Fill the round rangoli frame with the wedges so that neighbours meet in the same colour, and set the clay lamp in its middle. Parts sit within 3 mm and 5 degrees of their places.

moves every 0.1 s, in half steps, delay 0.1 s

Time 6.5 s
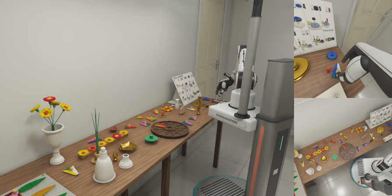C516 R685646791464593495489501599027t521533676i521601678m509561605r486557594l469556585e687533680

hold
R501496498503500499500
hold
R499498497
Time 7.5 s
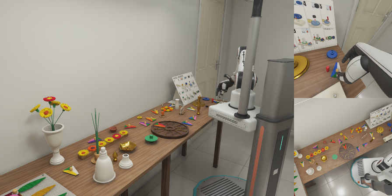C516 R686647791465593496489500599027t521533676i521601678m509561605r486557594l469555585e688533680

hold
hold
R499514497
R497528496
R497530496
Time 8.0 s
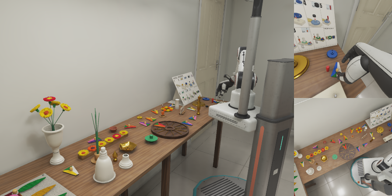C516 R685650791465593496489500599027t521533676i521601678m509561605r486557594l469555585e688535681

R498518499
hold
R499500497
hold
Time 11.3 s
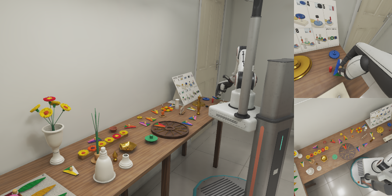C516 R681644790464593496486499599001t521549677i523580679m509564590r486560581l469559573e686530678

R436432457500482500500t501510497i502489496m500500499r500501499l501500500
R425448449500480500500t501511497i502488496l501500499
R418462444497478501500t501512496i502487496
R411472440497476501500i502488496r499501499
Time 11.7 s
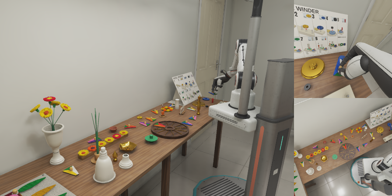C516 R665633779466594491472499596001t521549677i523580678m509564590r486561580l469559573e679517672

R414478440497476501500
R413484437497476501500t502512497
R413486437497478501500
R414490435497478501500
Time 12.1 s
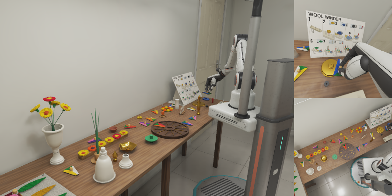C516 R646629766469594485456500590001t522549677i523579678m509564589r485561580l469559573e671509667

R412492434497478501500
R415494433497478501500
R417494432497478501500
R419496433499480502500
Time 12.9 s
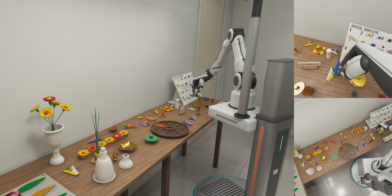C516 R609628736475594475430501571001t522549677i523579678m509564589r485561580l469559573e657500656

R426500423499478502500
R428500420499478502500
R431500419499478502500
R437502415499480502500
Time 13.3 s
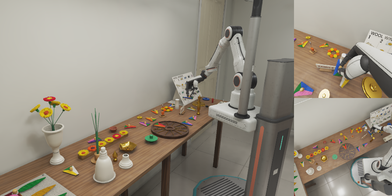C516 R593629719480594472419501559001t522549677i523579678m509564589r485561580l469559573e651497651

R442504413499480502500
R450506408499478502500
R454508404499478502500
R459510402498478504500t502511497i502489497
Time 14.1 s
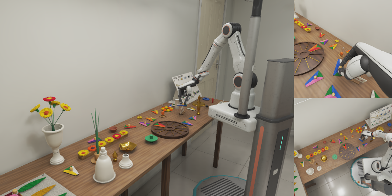C516 R573633677489594467405500530001t522549677i523579679m509564589r485561580l469559573e642492639

R477514397498478504500
R478516395498478504500
R479518398497478501500
R483522400497478501500
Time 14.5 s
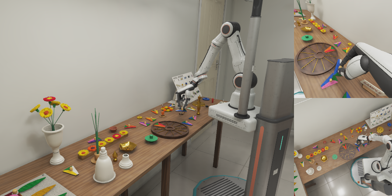C516 R568637654495594466401499513001t522549677i523579679m509564589r485561580l469559573e638491634

R484526401499478502500
R486528411499482502500
R490532421497484501500
R495534442497486501500
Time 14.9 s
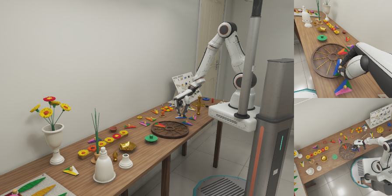C516 R565643634500594465400499498001t522549677i523579679m509564589r485561580l469559573e631493631

R499532462498490499500
R500518482
hold
Rt502511497i501490497
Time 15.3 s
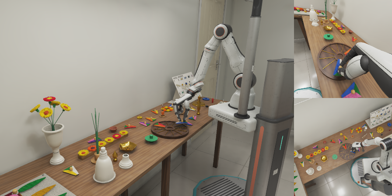C516 R564648628502594465400500494001t522549677i523579679m509564589r485561580l469559573e626495632

Rt501507498i500493498
Rt501506498i500494498m500500501r500500501l501499501
Rt501506499i501494498m500500503r500499502l501499502
R504500502m500499503r500499502
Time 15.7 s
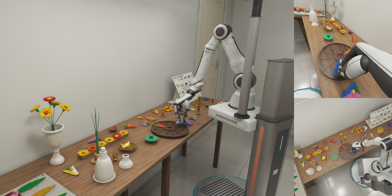C516 R564648629502594465400500494001t522549677i523580679m509564591r486560581l469559574e626495633

Rr500499502
R504498502
hold
hold
hold
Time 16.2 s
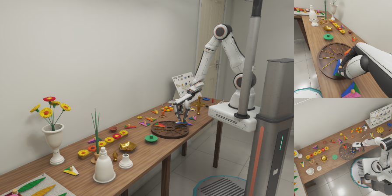C516 R565648629502593465400500494001t522549677i523580679m509563592r486559583l469558575e627495633

R495506502
R489512504
R492518503
R497520501
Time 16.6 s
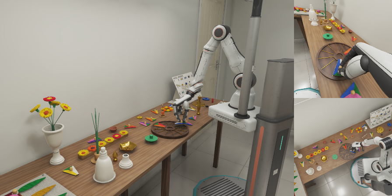C516 R563651630502593464400500494001t522549677i523580679m509563592r486559583l469558575e624497635

R503522499t501507498i501493498m500500501l501500501
R503522499i501494498
R502518501
R502514501
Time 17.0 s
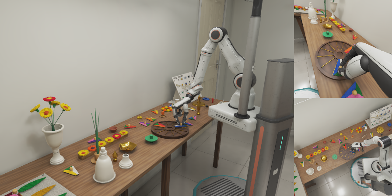C516 R563656630502593464400500494000t522551676i523579678m509563593r486559583l470558575e620500638

Ri501495499
R504502497t502505499i501494499m500500499r500500499l500500499
Rt502504499i501494498m500501498r500501498
Rt501504499m500501497r500501497l500501498
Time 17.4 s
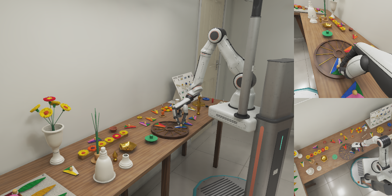C516 R563657630502594465400500494000t523555675i524574677m509563592r486560582l469558575e619501638

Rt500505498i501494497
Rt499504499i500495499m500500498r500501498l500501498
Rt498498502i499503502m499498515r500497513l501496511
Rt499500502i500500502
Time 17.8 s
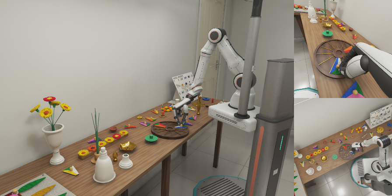C516 R563657630502594465400500494000t522556676i523574678m509562594r486559584l469557576e619501638

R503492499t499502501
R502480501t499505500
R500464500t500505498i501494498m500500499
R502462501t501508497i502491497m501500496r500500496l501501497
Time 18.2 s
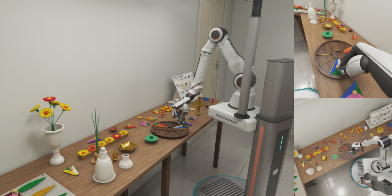C516 R563653630502594465400500494000t521557677i524575679m508562605r486557593l469555584e622498636

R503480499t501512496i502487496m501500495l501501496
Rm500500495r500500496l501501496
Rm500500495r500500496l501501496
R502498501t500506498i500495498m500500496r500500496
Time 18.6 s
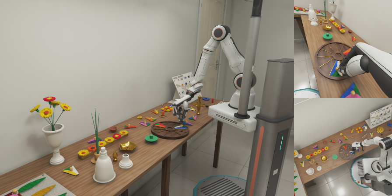C516 R563650629502594465400500494000t521557677i524572678m509562598r486557588l470556579e624497634

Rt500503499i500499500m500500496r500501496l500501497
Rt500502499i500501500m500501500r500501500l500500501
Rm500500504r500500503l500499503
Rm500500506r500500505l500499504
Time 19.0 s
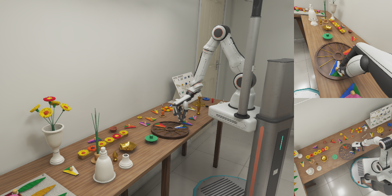C516 R563650630502594465400500494000t521555677i524572678m509562597r486558587l470557579e624497634

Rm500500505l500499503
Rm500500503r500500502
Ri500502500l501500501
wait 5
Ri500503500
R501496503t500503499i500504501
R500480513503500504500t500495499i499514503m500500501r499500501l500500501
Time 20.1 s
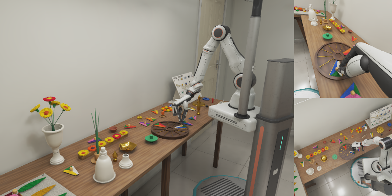C516 R563650630502593465400500494000t521554677i524572678m509562602r486558591l470556582e624497634

R501466530506502505500t500483499i498523502m500500502r500499502l500500502
R499460551509502504500t500477500i497528501m500500503r500500503l500500502
R499460571512500504500i498522499r500500502l500500502
R499464584512500504500t500492500i499510498
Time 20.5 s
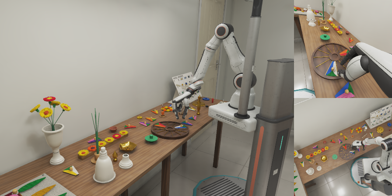C516 R562643638499595470400497495022t521535676i522597680m509562605r486557593l470556584e631493632

R499468591514500503500t500498500
R500472596515500501500
R499476597517500502500t500501500
R500478596517500502500
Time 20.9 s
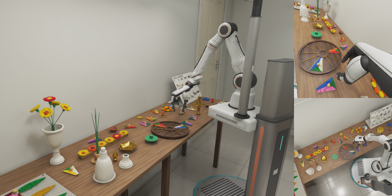C516 R562637659497598480400495495029t521531676i522602678m509562606r486557594l470556585e635492635

R502480595515500501500
R502480595516500499500
R501480597518500500500
R500480596518500500500
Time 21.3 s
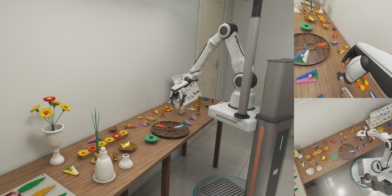C516 R562632682496600491400496494029t521532676i522602678m509562606r486557594l470556585e637494639

R502484595516500499500
R503484597518500500500
R503486597517500502500
R502488595517500502500
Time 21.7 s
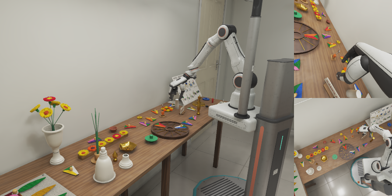C516 R562629704496600503400496493029t521532676i522602678m509562606r486557594l470556585e637497645

R504490596516500499500t500501500
R504494596516500499500
R503502597518502500500
R503512593516502499500
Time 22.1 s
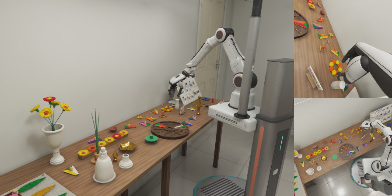C516 R563628726496599514400497493028t521533676i522602678m509562606r486557594l470556585e635502653

R504520591514500498500
R503532580512500499500
R504540564511502501500
R503540544509502500500
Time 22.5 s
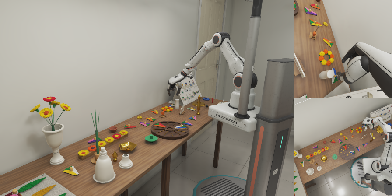C516 R563634746498597522400499493028t521533676i522602678m509562606r486557594l470556585e633512664

R503532526
R502518510
hold
hold
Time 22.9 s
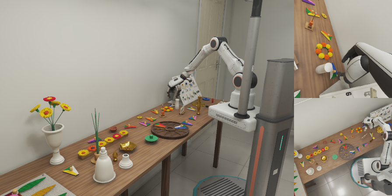C516 R564640752498597525400500494028t521533676i522602678m509562606r486557594l470556585e632516667

hold
hold
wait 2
R499498497
hold
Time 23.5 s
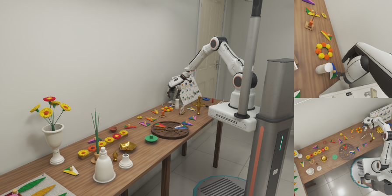C516 R564640751498597525400500494028t521533676i522602678m509562606r486557594l470556585e632515666

R501498498
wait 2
R503514504
R503536513
R501550516
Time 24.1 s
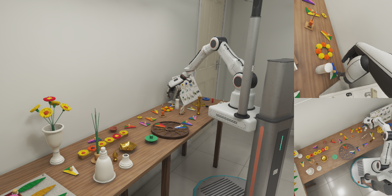C516 R564642752498597525400500494028t521533676i522602678m509562606r486557594l470556585e632518669

R502548514
R503538513
R502526510t500499500i499501500
R501518507t500504500i499497500
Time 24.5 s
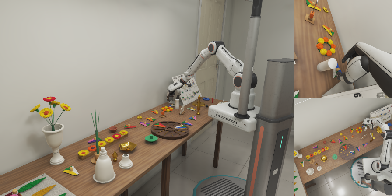C516 R564652756498597525400500494028t521533676i522602678m509562606r486557594l470556585e630525673

R502516505
R502512505i500496500
R503512504t500503500i500496500
R501510503t500503500i500496500
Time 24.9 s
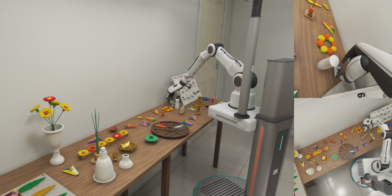C516 R564656757498597525400500494022t521537676i521599678m509562606r486557594l470556585e630528675

R501508503t500503500i500495500
R502506501t500503500i500495500
R503506499t500503500i500495500
R501506498t500503500i500495500
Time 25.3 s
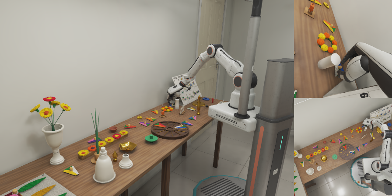C516 R564658758498597525400500494016t521540676i522594679m509562606r486557594l470556585e630529675

R501504498t500503500i500495500
Rt500503500i501495500
R501500498t500504500i500500499
Rt500504500
